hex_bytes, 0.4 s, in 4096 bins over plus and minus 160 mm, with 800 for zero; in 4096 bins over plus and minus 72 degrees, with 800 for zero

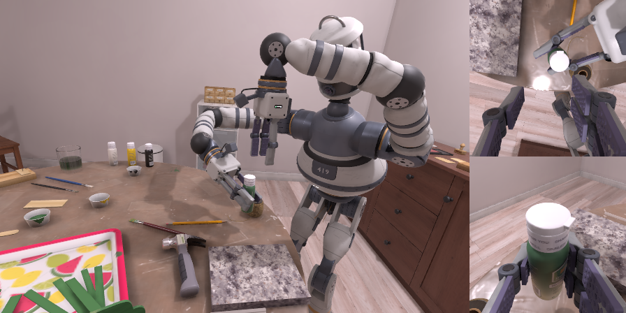R 64 309 554, 66 42 -63, -69 0 -72, 30. L 85 180 551, 0 100 1, -29 -1 96, 52. Camera 413, 2 33 94, 100 -7 0

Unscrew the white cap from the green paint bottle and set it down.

7FF8007FF800800800FFF8CB89CA8A800800800924
